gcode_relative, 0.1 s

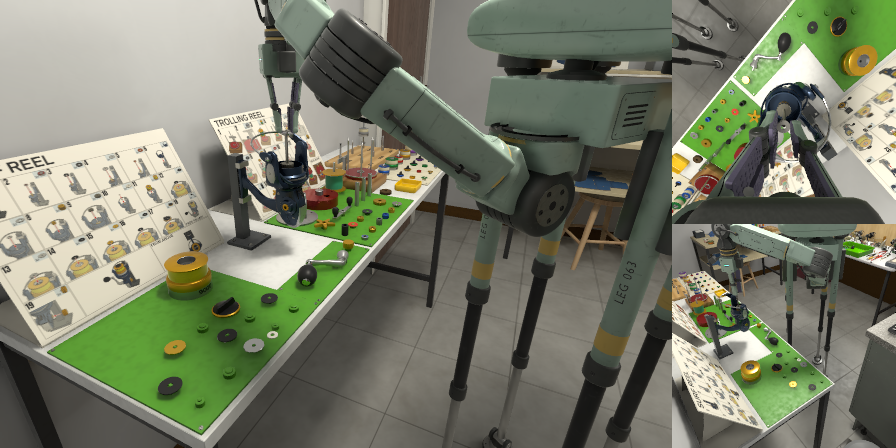R 469 -392 293, 0 0 -100, 98 -20 0, 16. Base. Camera 791 367 431, -46 -79 -41, -87 50 1

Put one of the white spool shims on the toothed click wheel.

G91 G1 X0.4 Y-0.1 Z-10.4 A0.0 B0.0 C0.0 S11.7
